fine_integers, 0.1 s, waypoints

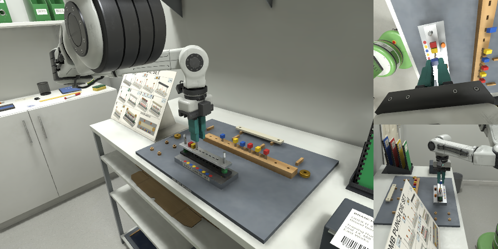R 598 139 126, 0 0 -100, 100 -1 0, 15. Base. Camera 169 -333 443, 58 71 -40, 75 -66 -7
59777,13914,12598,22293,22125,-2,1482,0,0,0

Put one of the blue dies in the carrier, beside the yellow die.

59774,13914,12413,22282,22149,12,0,31,-11,2
